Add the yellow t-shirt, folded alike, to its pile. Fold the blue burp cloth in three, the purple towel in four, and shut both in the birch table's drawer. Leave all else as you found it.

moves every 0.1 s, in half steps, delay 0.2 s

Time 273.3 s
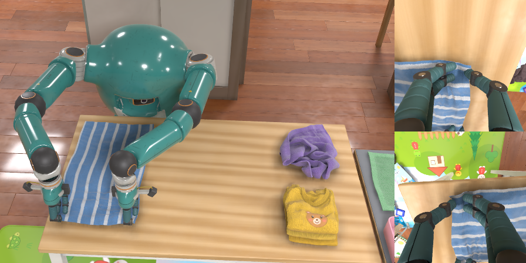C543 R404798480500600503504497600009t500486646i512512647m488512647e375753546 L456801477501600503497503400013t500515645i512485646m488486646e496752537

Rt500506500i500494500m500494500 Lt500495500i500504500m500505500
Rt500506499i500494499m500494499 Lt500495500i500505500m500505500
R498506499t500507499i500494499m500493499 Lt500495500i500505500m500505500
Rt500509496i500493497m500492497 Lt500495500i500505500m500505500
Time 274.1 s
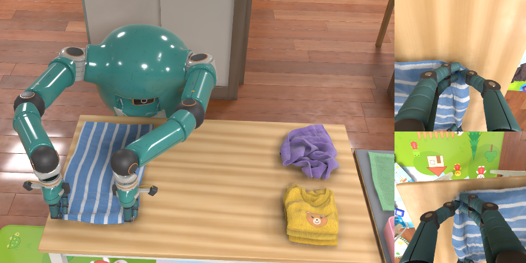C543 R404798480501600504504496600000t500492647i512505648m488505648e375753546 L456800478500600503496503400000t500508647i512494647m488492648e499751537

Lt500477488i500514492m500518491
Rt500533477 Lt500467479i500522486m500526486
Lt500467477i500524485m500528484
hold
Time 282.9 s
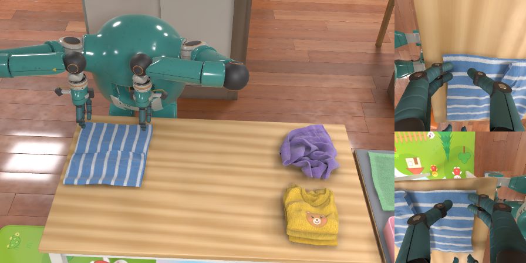C543 R407792577500600495503505600028t500477645i512522647m488521646e333742586 L460793575500600495496495400027t500522646i512478647m488478647e534737567

R500500500 L500500500
hold
R500502500 L500500500
R502510501 L501508503501496498500
R501518503502500501500 L501518503503494499500
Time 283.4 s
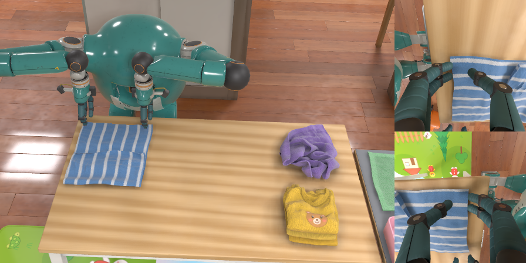C543 R408792579500600496504504600028t500477645i512522647m488521646e334742585 L461794577499600496496496400028t500523645i512478647m488478647e534737567

R501520503503502499500 L501522503502494501500
R502520501 L503522503502492501500e502502501
R504522501502502501500 L502522505502492501500
R503520503 L502520505500492500500
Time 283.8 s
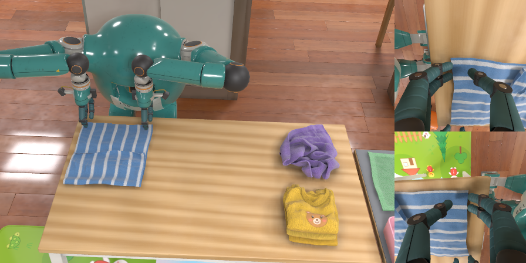C543 R408795580500600498505502600028t500477645i512522647m488521646e334743584 L461797578500600498500498400028t500523645i512478647m488478647e534738567

R501512503 L503514503
R500504500 L500504500
Li500499500
hold
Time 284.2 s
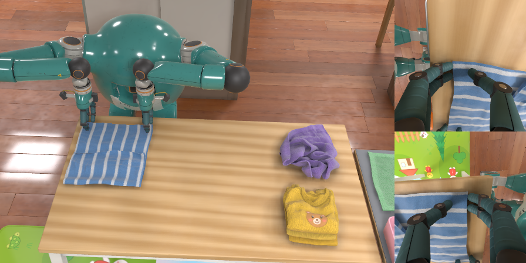C543 R409799580500600498505502600028t500477645i512522647m488521646e334745583 L461800579500600498505498400027t500523645i512479646m488478646e534738566

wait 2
Li500498501
R498504499 L501504498500500500500
Lm500499501
hold
Rt500500501 Lm500499501
Rt500503501i500496500m500497501 Lt500496500i500503500m500503500
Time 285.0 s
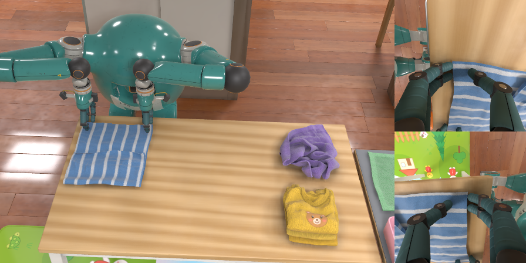C543 R409799580500600498505502600028t500477645i512522647m488521646e334745583 L461800579500600498505498400028t500523645i512479646m488478646e535739566

R499504497504500500500t500504500i500495500m500496500 L501504498504500500500t500495500i500504500m500505500
R500504496509500499500t500505500 L500504496506500500500i500505500
R500504496t500505500i500495500m500495500 L500504494506500500500t500495500i500505500m500505500
R500506496t500504500i500495500m500495500 L500504496t500496500i500505500m500505500
R498506493t500504500i500495500 L500504494t500496500i500505500m500505500
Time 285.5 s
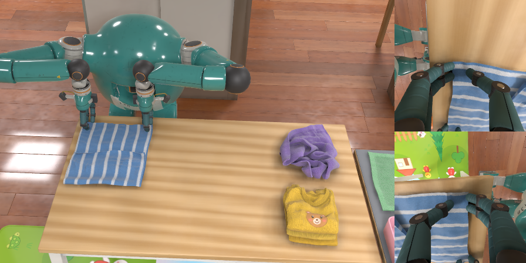C543 R409799579500600502506498600020t500480645i512518647m488518646e334745583 L461800578500600501505501400019t500519645i512482646m488482646e535739566

R499506491t500504500i500495500m500495500 L501504492t500496500i500505500m500505500
R499504491t500504501i500495500m500495500 L502504490t500496501i500506500m500505500
R499504491t500503501i500495500m500495500 L502504490t500497501i500506500m500505500
R499504491t500504501i500495500m500495500 L501502492t500497501i500506500m500505500
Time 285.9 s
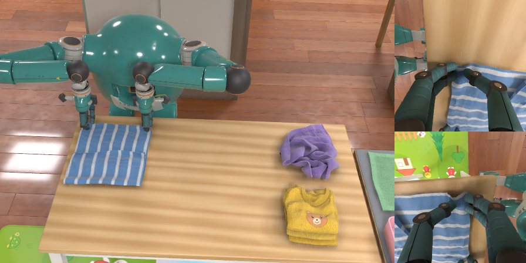C543 R409799578500600502505498600009t500486645i512512647m488513647e334746583 L461800577500600502505502400009t500513645i512487647m488487647e535740566

R498504493t500504500i500495500m500495500 L502504494t500497501i500506500m500505500
Rt500504500i500495500m500495500 L501504496t500496501i500506500m500505500
Rt500504500i500494500m500495500 Lt500496501i500506500m500506500
Rt500505500i500493499m500495500 Lt500495500i500506499m500506499
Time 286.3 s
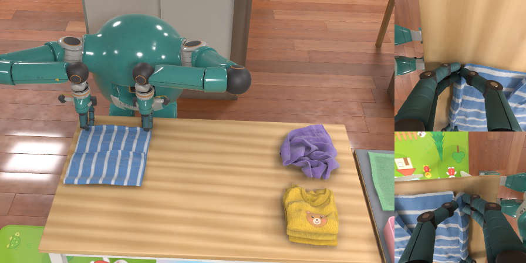C543 R409799576500600502505498600000t500491645i512508647m488508647e334746583 L461800576499600502505502400000t500508645i512493647m488492647e536740566

Rt500501500i500493499m500494500 Lt500500499m500506500
Rt500503499i500496498m500497499 Lt500492496i500508496m500507497
Rt500515492i500486493m500488494 Lt500479489i500518491m500516492
Rt500528484i500476487m500479488 Lt500468480i500526485m500524485
